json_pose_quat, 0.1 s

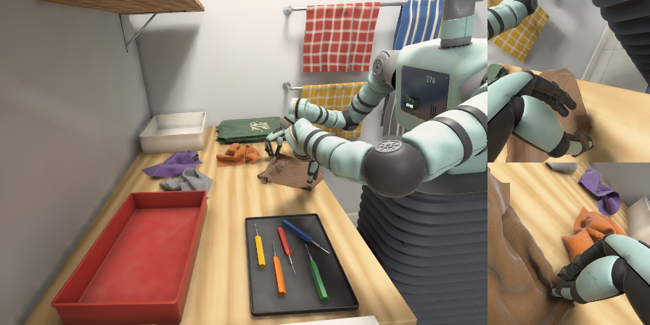R 457 -294 804, 0 5 -100, 100 -5 -1, 0, tips 14 32 106, 18 44 106, 6 44 106. L 382 -35 828, -1 1 -100, 46 89 0, 36, tips 12 -15 105, 17 -64 105, 3 -64 105. Base. Camera 619 715 1258, -4 -90 -43, -100 6 -5
{"right": {"position": [0.457, -0.294, 0.804], "rotation": [0.021, -0.723, -0.690, -0.018], "gripper": 0.000, "thumb": [0.014, 0.032, 0.106], "index": [0.018, 0.044, 0.106], "middle": [0.006, 0.044, 0.106]}, "left": {"position": [0.382, -0.035, 0.828], "rotation": [0.003, -0.239, -0.971, -0.002], "gripper": 0.036, "thumb": [0.012, -0.015, 0.105], "index": [0.017, -0.064, 0.105], "middle": [0.003, -0.064, 0.105]}, "base": [0.000, 0.000, 0.000]}

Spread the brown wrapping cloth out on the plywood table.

{"right": {"position": [0.457, -0.292, 0.803], "rotation": [0.018, -0.723, -0.690, -0.017], "thumb": [0.017, 0.067, 0.087], "index": [0.015, 0.020, 0.094], "middle": [0.004, 0.032, 0.099]}, "left": {"position": [0.376, -0.060, 0.818], "rotation": [0.002, -0.306, -0.952, 0.000], "thumb": [0.013, -0.015, 0.105]}}
